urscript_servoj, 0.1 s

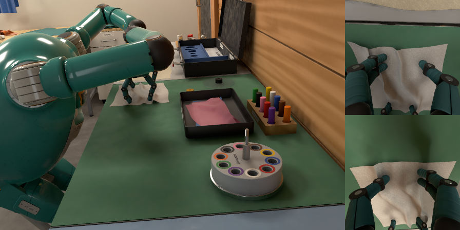R joints 129 29 -74 108 99 -89 -66, 356 86 17, -2 1 -100, -99 10 2, 60, tips 0 -37 145, 12 39 147, -12 41 147. L joints 133 99 -93 138 -76 81 60, 370 261 16, -1 0 -100, 99 -10 -1, 68, tips 0 44 145, 12 -41 146, -12 -41 146. Torso joints 298. Base. Camera 381 -1054 433, 8 91 -40, 99 -11 -7
servoj([2.2507, 0.5088, -1.2972, 1.8903, 1.7253, -1.5541, -1.1604]) # right
rq_move(134) # right
set_thumb([0.000, -0.037, 0.145]) # right
set_index([0.012, 0.039, 0.147]) # right
set_middle([-0.012, 0.041, 0.147]) # right
servoj([2.3145, 1.7261, -1.6213, 2.4146, -1.3322, 1.4145, 1.0416]) # left
rq_move(117) # left
set_thumb([0.000, 0.044, 0.145]) # left
set_index([0.012, -0.041, 0.146]) # left
set_middle([-0.012, -0.041, 0.146]) # left
set_torso([0.298])
set_base([0.000, 0.000, 0.0000])

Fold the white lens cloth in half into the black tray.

servoj([2.2471, 0.5067, -1.3018, 1.8866, 1.7211, -1.5525, -1.1632]) # right
rq_move(99) # right
set_thumb([0.000, -0.050, 0.145]) # right
set_index([0.012, 0.047, 0.147]) # right
set_middle([-0.012, 0.042, 0.147]) # right
servoj([2.3087, 1.7258, -1.6252, 2.4139, -1.3389, 1.4078, 1.0383]) # left
rq_move(110) # left
set_thumb([0.000, 0.047, 0.145]) # left
set_index([0.012, -0.042, 0.147]) # left
set_middle([-0.012, -0.042, 0.146]) # left
set_base([0.000, 0.000, -0.0001])
